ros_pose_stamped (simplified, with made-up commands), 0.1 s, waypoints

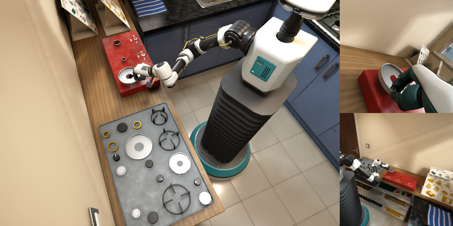R 364 -537 1036, 10 -33 -94, 25 -90 34, 0, tips 15 43 123, 23 52 125, 6 52 125, -10 43 56, -22 42 51. Base. Camera 780 115 1975, -35 -34 -87, -69 73 0
pose: {position: {x: 0.3644, y: -0.5372, z: 1.0363}, orientation: {x: 0.976, y: 0.134, z: 0.026, w: 0.172}}
gripper: {position: 0.0000}
thumb: {thumb_x: 0.0155, thumb_y: 0.0426, thumb_z: 0.1225}
index: {index_x: 0.0230, index_y: 0.0522, index_z: 0.1249}
middle: {middle_x: 0.0062, middle_y: 0.0523, middle_z: 0.1252}
ring: {ring_x: -0.0100, ring_y: 0.0426, ring_z: 0.0558}
little: {little_x: -0.0219, little_y: 0.0419, little_z: 0.0509}
base: {forward: 0.0000, left: 0.0000, turn_left: 0.000}

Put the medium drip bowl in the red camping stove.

pose: {position: {x: 0.3499, y: -0.5532, z: 1.0264}, orientation: {x: 0.980, y: 0.094, z: 0.016, w: 0.175}}
gripper: {position: 0.0005}
thumb: {thumb_x: 0.0236, thumb_y: 0.0875, thumb_z: 0.0877}
index: {index_x: 0.0171, index_y: 0.0251, index_z: 0.1079}
middle: {middle_x: 0.0035, middle_y: 0.0243, middle_z: 0.1042}
ring: {ring_x: -0.0102, ring_y: 0.0428, ring_z: 0.0556}
little: {little_x: -0.0213, little_y: 0.0415, little_z: 0.0511}
base: {forward: -0.0002, left: -0.0002, turn_left: 0.000}
